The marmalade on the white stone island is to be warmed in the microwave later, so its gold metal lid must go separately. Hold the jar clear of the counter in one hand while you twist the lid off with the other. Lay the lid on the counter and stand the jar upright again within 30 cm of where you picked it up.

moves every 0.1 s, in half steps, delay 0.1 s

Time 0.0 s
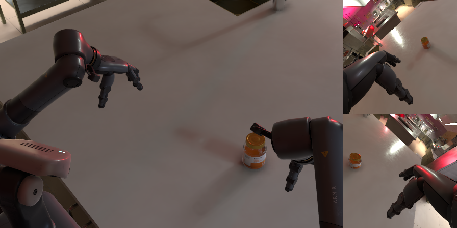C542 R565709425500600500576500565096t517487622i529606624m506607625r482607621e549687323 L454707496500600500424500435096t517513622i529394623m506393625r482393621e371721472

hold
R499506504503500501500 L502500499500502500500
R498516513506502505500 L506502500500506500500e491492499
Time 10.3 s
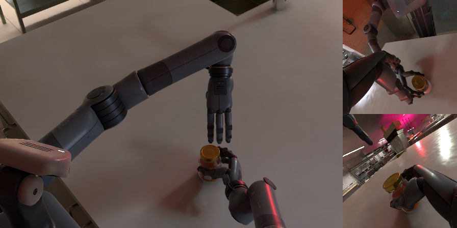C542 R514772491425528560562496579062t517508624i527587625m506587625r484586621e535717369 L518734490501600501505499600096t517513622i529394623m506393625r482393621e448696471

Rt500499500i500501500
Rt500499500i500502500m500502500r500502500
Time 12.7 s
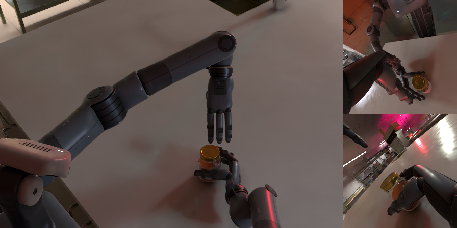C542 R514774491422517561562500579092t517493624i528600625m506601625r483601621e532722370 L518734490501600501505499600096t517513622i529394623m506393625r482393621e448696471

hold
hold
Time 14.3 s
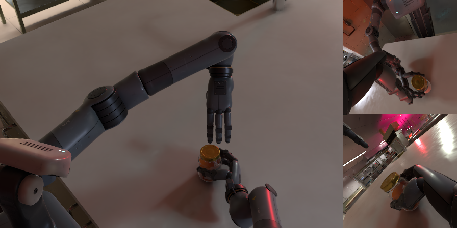C542 R514772491423517561562500579062t516507624i527585625m506586624r484586621e533720369 L518734490501600500510499599096t517513622i529394623m506393625r482393621e449695470

R500448500i499486499 L499498496500520500500e521466481
R498456501 L498498494500516500500e516472483
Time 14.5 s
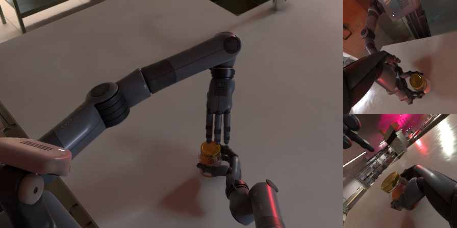C542 R514768491423517561562500579061t516507624i527584624m506586624r484586621e534718368 L518734490501600500516499599096t517513622i529394623m506393625r482393621e450693469

R498472501 L497500497502510499500
R498488501 L498500501
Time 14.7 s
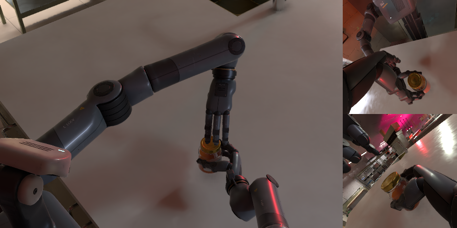C542 R514764491423517561562500579061t516507624i527585624m506586624r484586621e536715368 L518734489501600501521499598096t517513622i529394623m506393625r482393621e452689467

R498494501501500497500
Rt504532495m500488499
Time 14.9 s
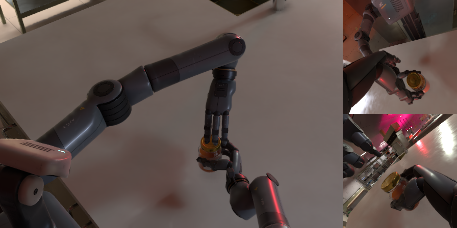C542 R514763492423517561562500579061t516507624i527585624m506586624r484586621e536714367 L518734490501600501522499597096t517513622i529394623m506393625r482393621e452689467

R499498498500500500500
hold
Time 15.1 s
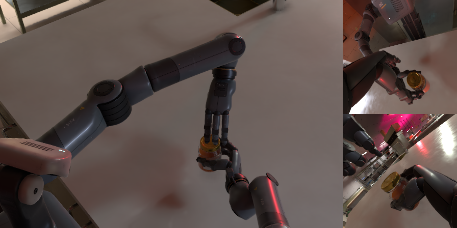C542 R514763492423517561562499579061t516507624i527585624m506586624r484586621e536715367 L518734490501600501522499597096t517513622i529394623m506393625r482393621e452689467

hold
L494510500501500502500t500496501i500504501m500504500r500505500
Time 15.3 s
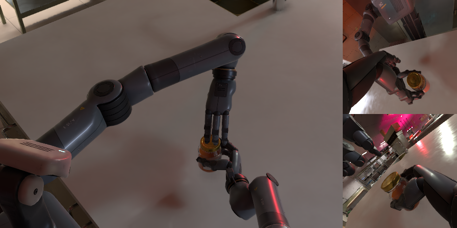C542 R514763492423517561562499579061t516507624i527585625m506586624r484586621e536715367 L518734490501600501522499597096t517513622i529394623m506393625r482393621e452689467

L490524501m500505500
L486540502503500501500i500504501m500505500r500505500
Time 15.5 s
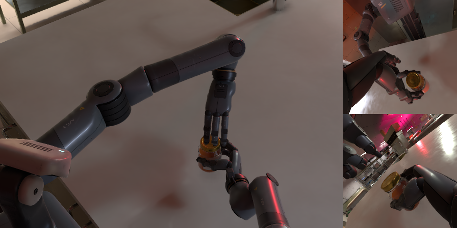C542 R514763492423517561562499579061t516507624i527585625m506586624r484586621e536715367 L517736490501600501522499597096t517511623i529396624m506395625r482396621e452690468

Rt505532495 L484550503503500503500t500496501m500501500r500504500e478516515
L486552502503500503500t500492502i500504501m500501500
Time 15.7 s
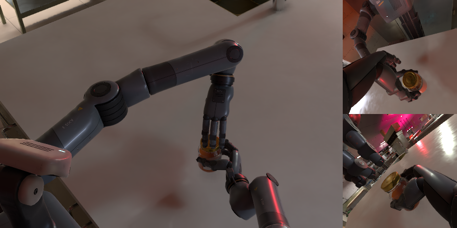C542 R514763492423517561562499579061t516507624i527585625m506586624r484586621e536715367 L516741490500600502522498597094t517509623i529398625m506398625r482398621e450692470

L492544500505500503500t500497500i500503500m500502500
L496534499t500496501i500502500m500501500
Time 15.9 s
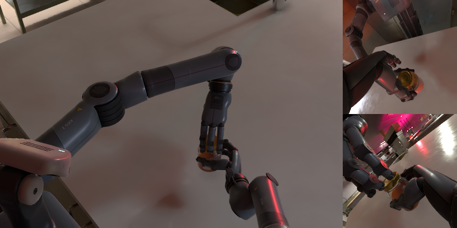C542 R514763492423517561562499579061t518507624i527585625m506586624r484586621e536715367 L514748491498600504522496597087t517504624i528401625m506398625r483401621e447695471

L498522501t500494501i500503501m500502501
L497512499t500502500i500499500m500502500
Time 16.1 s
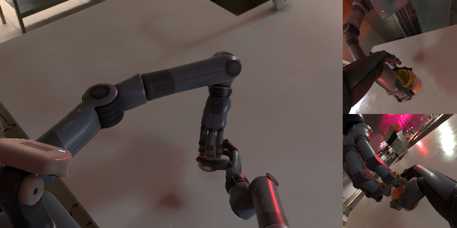C542 R514763492423517561562499579061t518507624i527585625m506586624r484586621e536715367 L514750491498600505522496597086t517503624i528402625m506399625r483401621e447695472

hold
L500498500
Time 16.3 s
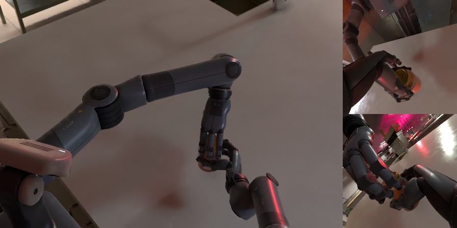C542 R514763492423517561562499579061t518507624i527585625m506586624r484586621e536715367 L514751491498600505523496597084t517502625i528402625m506401625r483401621e447696472

hold
hold
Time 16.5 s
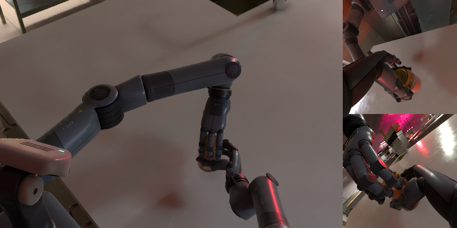C542 R514763492423517561562499579061t518507624i527585625m506586624r484586621e536715367 L514751491498600505522496597088t517505624i528401625m506401625r483401621e447696472

Lt500499500i500502500m500503500r500503500
Lt500493500i499507500m500508500r501508500
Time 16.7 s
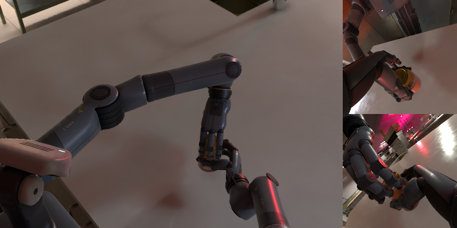C542 R514763492423517561562499579061t518507624i527585625m506586624r484586621e536715367 L514751491498600505522496597088t517505624i528401625m506401625r483401621e447696471

Lt500489500i499511500m500512500r501512500
Li499510499m500512500r501512500
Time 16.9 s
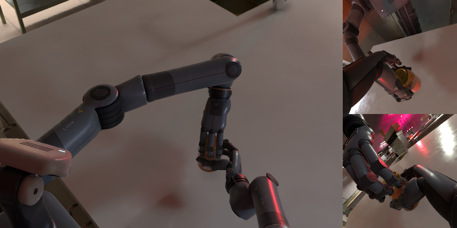C542 R514763492423517561562499579061t518507624i527585625m506586624r484586621e536715367 L514751491498600505522496597079t517501624i528406625m506406625r483406621e447696471

Lt500492499i499510499m500512500r501512500
Rt502532495r500495500 Lt500491499i499511500m500512500r501512500
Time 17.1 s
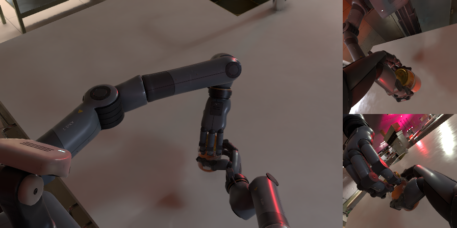C542 R514763492423517561562499579061t518507624i527585625m506586624r484586621e536715367 L514751491498600505522496597065t517495624i527413625m506414625r484414621e447696471

Lt500491499i499513500r501512500
Lt500489500i499511500m500498500r500505500
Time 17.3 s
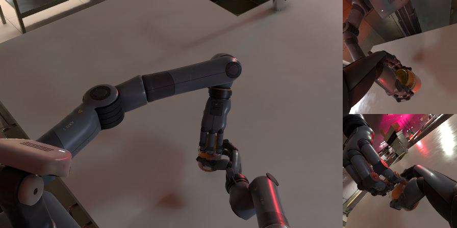C542 R514763492423517561562499579061t518508624i527585625m506586625r484586621e536715367 L514751491498600505523496597054t517490623i527420625m506418625r485423621e447696471

Li500503500m500503499
Lt501479498i499508499m500507498
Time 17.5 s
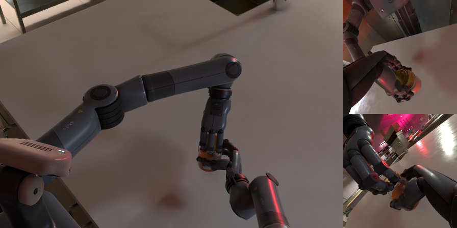C542 R514763492423517561562499579061t518508624i527585625m506586625r484586621e536715367 L514751491498600505523496597054t517490624i526421625m506417625r485425621e447696471

Lt502471494i499515497m500512497
hold
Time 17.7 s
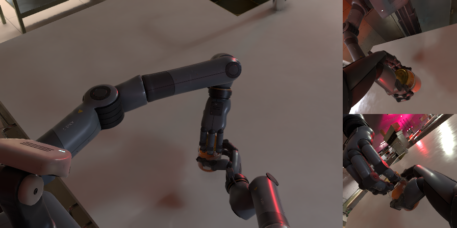C542 R514763492423517561562499579061t517508624i527585625m506586625r484586621e536715367 L514751491498600505522496597052t517488624i527420625m506417625r485424621e447696472

Lt502470494i499518497m500515498r500503500
Lm500515497
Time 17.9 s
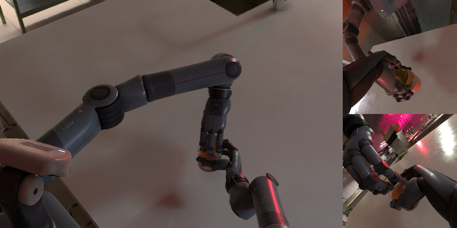C542 R514763492423517561562499579061t517508624i527585625m506586625r484586621e536715367 L514751491498600505522496597051t517487623i527421625m506417625r485425621e447696472

hold
L499498498500498500500
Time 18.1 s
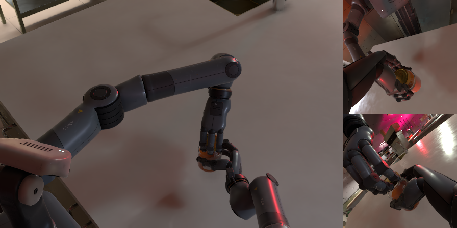C542 R514763492423517561562499578061t517508624i527585625m506586625r484586621e536715367 L514751491498600505522496597051t517487624i526421625m506418625r485427621e447696472

L499498498500490500500
L499498498500478500500
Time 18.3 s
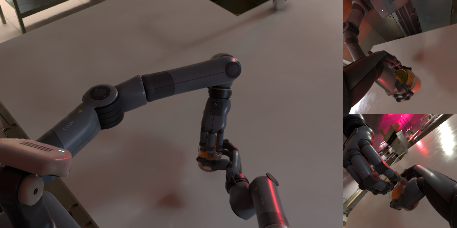C542 R514763492423517561562500579061t517508624i527585625m506586625r484586621e536715367 L514751491498600505521496598051t517487624i526421625m506418625r485427621e447696472

L497498497501462497500
L499500496501448497500e443490531
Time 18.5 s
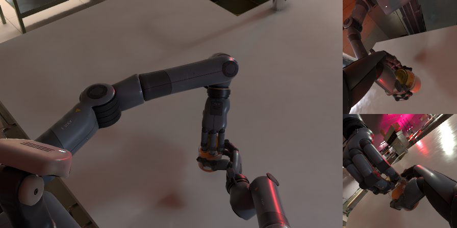C542 R514763491423517561562500579061t517508624i527585625m506586625r484586621e536714367 L514751491497600505511495599051t515487624i526421625m506418625r485427621e445696473

R496498501502502499500 L497500497501432496500
L499498496503420495500
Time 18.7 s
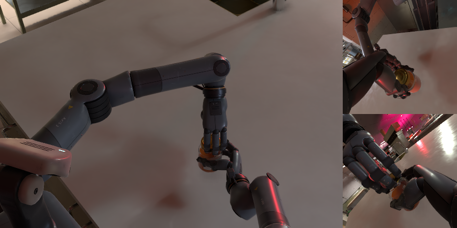C542 R514763492422517561562500579061t517508624i527585625m506586625r484586621e536714367 L514751491497600506489494599051t515487624i526421625m506418625r485427621e439695476

R497496499500502500500 L499498496501410496500t506470494
R497496499 L501498496500406494500e403476520
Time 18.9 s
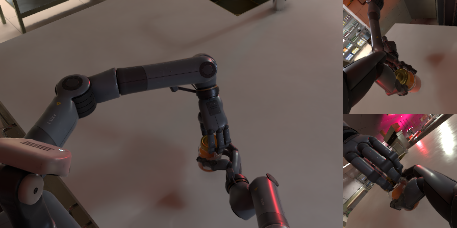C542 R514763492423517561562499578061t517508624i527585625m506586625r484586621e536715367 L514751491497600506458493591051t516487624i526421625m506418625r485427621e429694480

R498496501499504498500 L501500496502404493500
L501500496502406493500
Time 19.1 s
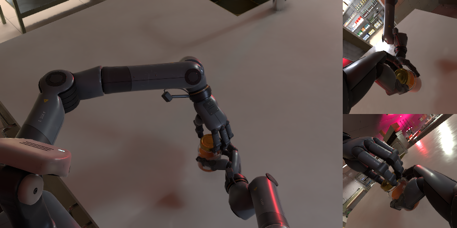C542 R513763492424518562563500578062t517508624i527585625m506586625r484586621e536715367 L514751491496600506422493563051t518488624i526421625m506418625r485427621e414690483

R499496498 L503498495500412494500
L503500497500420494500
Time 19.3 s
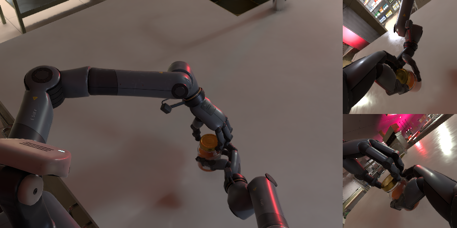C542 R513763492424518563563499577062t516508624i527585625m506586625r484586621e536715367 L514751490496600506409494541051t518488624i526421625m506418625r485427621e410688483

R500498500501502502500 L503500497501424496500e475474495
L503500497501424496500
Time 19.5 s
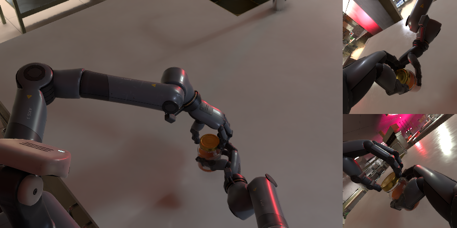C542 R513763492424517563564499577062t516507624i527585625m506586625r484586621e536716366 L515751490496600505400496505051t518488624i526421625m506418625r485427621e404684482

R499496498 L503500497503422495500e492514502
L503500497503416495500
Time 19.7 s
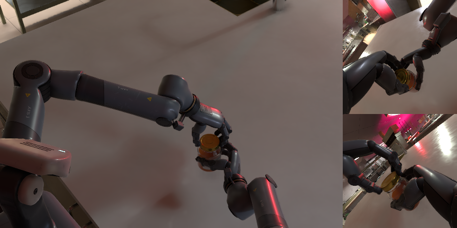C542 R513763492424517563564499577062t515507624i527585625m506586625r484587621e536716366 L515751490496600505401497483051t517488624i526421625m506418625r485427621e404683482

R497498499500502500500 L502500499502408493500
L503500501505404494500
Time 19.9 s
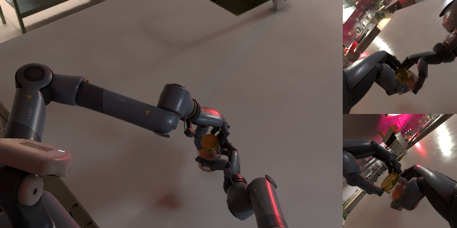C542 R513763492425517564565499576061t515507624i527585625m506586625r484587621e537717366 L515750490497600504417499445051t518488624i526421625m506418625r485427621e406687483

Rt506532495 L505498503505404494500
R501498497500502500500 L505498503505404494500t502469494e574512496
